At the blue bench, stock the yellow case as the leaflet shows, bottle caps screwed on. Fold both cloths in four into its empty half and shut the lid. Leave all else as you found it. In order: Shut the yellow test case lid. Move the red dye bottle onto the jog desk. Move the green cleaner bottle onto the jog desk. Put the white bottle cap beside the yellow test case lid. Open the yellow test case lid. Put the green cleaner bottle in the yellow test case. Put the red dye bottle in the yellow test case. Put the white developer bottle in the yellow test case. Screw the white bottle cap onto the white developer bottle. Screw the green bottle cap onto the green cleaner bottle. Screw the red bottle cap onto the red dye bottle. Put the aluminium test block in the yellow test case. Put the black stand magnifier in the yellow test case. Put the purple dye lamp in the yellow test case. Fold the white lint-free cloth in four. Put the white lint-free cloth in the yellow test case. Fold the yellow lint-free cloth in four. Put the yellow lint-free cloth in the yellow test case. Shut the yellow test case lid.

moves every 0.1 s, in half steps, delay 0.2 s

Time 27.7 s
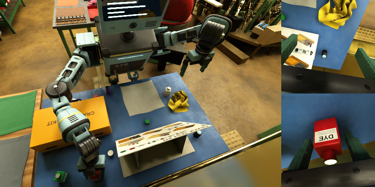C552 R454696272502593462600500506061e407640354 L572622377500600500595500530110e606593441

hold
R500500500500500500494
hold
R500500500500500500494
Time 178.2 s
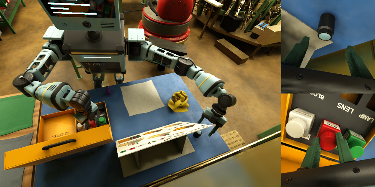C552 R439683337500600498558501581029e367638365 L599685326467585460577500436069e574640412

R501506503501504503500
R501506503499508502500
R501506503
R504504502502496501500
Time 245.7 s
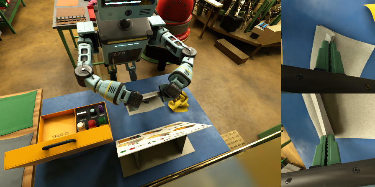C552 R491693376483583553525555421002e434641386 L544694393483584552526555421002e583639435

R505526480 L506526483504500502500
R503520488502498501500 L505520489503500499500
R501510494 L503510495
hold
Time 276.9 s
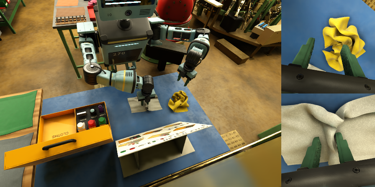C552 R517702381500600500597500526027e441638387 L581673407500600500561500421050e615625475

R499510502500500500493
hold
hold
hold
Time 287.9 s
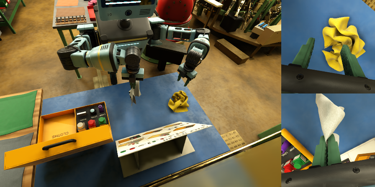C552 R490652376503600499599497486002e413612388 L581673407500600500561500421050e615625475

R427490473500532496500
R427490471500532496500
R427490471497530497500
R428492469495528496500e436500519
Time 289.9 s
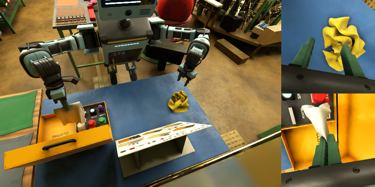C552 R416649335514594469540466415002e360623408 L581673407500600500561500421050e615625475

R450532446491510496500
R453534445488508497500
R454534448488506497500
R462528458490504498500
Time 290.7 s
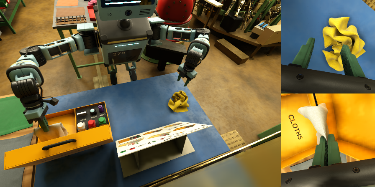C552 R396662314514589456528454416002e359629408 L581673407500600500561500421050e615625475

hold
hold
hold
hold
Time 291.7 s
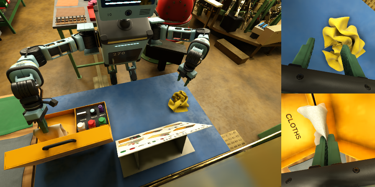C552 R396663315514588455528453416002e358630409 L581673407500600500561500421050e615625475

R493534510
R492538516
R491532524
R488522532498500499500
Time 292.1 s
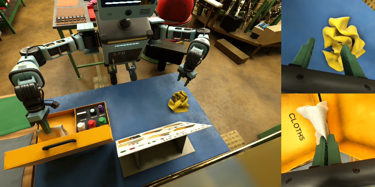C552 R395671318514588455527453416002e355632411 L581673407500600500561501421050e615625475

R488512536497500497500
R489510539497500497500
R489512539496500498500
R488514536495500497500
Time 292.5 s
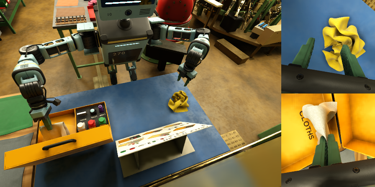C552 R392674325516587453527451417002e349634419 L581673407500600500561500421050e615625475

R488516536495500497500
R490518535496500498500
R489520533496500498500
R490524531496500498500
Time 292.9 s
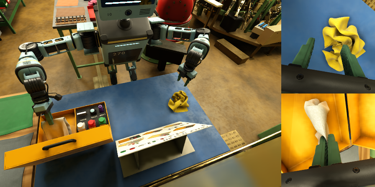C552 R390677333516585450526448419002e344636428 L581673407500600500561500421050e615625475

R490528531496500498500
R491530529496500498500
R493532525496500498500
R492534523496500498500
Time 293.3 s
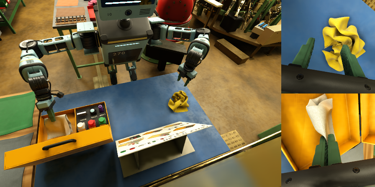C552 R388683339517583448525445421002e340637435 L581673407500600500561500421050e615625475

R493536519
R494538517498500499500
R496538514
R498532508
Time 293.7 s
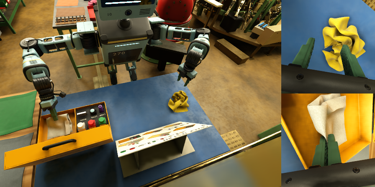C552 R386691344518582446525443422002e338638440 L581673407500600500561500421050e615625475

R499524506
hold
R500502500
hold
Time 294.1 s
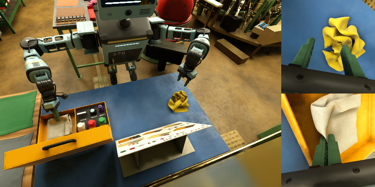C552 R386696345518582446525443422002e338638441 L581673407500600500561500421050e615625475

hold
R502498496500500500510
R503494493500500500521
R503492488
R502494490
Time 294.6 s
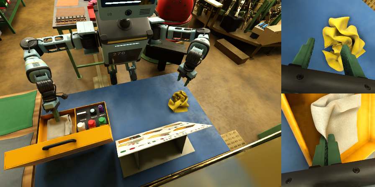C552 R386696344518582446525443422017e338638440 L581673407500600500561500421050e615625475

R501496494
hold
hold
hold
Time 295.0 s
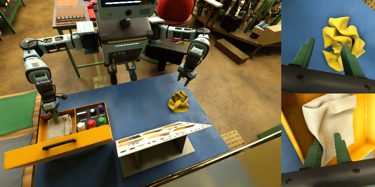C552 R387695343518582446525443422023e339638439 L581673407500600500561500421050e615625475

R498490510
R493476519
R489464528
R489458533504500502500e490502531
R490454531511500505500e493504515
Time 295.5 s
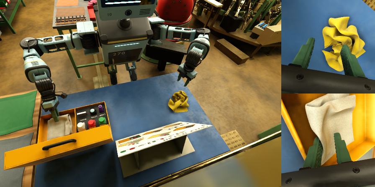C552 R386691346518582446525443422023e337637443 L581673407500600500561500421050e615625475

R491452524519500507507e502500496
R488450512524500509500
R486454498528500511515
R485460480529500509500
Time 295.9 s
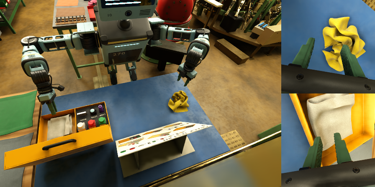C552 R383681352515588454527452417030e337637443 L581673407500600500561500421050e615626475

R485468465527500508511
R485470460526500510500e535482424
R485470460524500509506e540476428 Le499496502
R488476468519500507500
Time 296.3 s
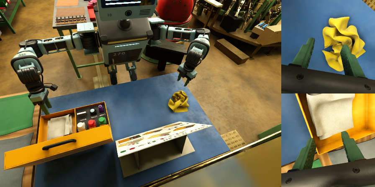C552 R379672346508597476530475408053e344635428 L581673407500600500561500421050e615625475

R490484478513500506500
R494492489
R500498496502500501500
R500500500
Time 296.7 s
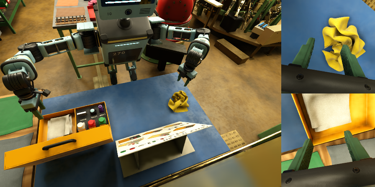C552 R378668341505599486531485406060e349632419 L581674407500600500561500421050e615625475

hold
R502500501
R516502503502502501500
R533504504504502502504
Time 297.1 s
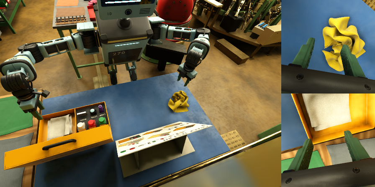C552 R378668341505599487531486406060e350632419 L581673407500600500561500421050e615625475

R550504506505500503500
R563506507507500503500
R567506509509500504503
R567506509510500502505
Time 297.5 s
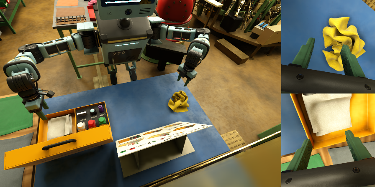C552 R386668342503599490531489405064e353631415 L581673407500600500561500421050e615625475

R567506509508500502500e528490469
R564506510508500502500e527488470
R552504506505502503500
R537502506505502503500
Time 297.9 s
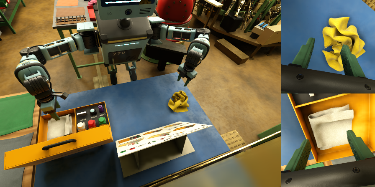C552 R401670344500600497531497405069e359630408 L581673407500600500561500421050e615626475

R519500502
hold
hold
R496504498500490500500
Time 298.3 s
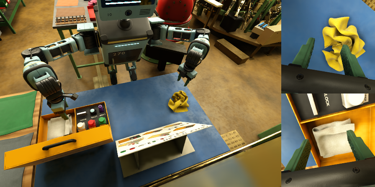C552 R407670345499600500530500405069e362629405 L581673407500600500561500421050e615626475

R495508496500480500497
R494510493500472500500
R493510490500466500497
R492512490500464500500
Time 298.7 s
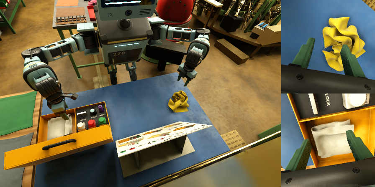C552 R407671344499600500539500408066e362630405 L581673407500600500561500421050e615626475

R492512490500464500497
R491512491500464500500
R493512492500464500497
R492512490500466500500
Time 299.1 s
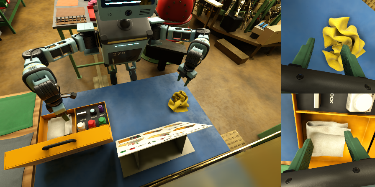C552 R405674342500600500563500422060e362631405 L581673407500600500561500421050e615626475

R492512490500466500497
R493512490500464500500
R493512490500464500497
R492512490500464500500
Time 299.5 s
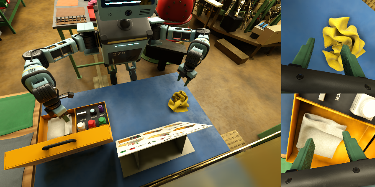C552 R403677340500600500584500445054e362632405 L581673407500600500561500421050e615626475

R491512491500464500497e500496500
R493512492500466500500
R493510490500466500497
R493512490500464500500
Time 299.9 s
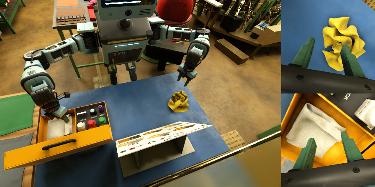C552 R401679338501600500595499470048e363632404 L581673407500600500561500421050e615626475

R492512490499464502497
R491514491500464500500
R491516491500464500500
R491522491500466500500
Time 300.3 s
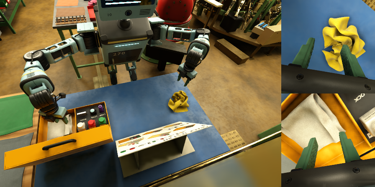C552 R400682335501600500600499497042e363634404 L581673407500600500561500421050e615626475

R491530491501466498500
R490546493502466496500
R488558497500470496500
R492556498499482497500
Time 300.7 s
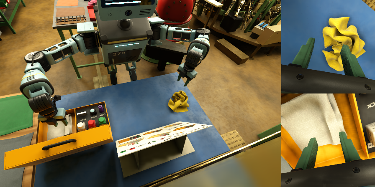C552 R398688334502600500598498520042e364636403 L581673407500600500561500421050e615626475

R496542498
R500522500
hold
hold
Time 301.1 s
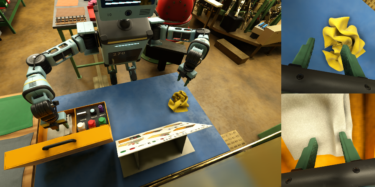C552 R397699333504600501595496531042e363640404 L581673407500600500561500421050e615626475

R500500500
hold
R500502500
R500504500
R500506500
R500508500
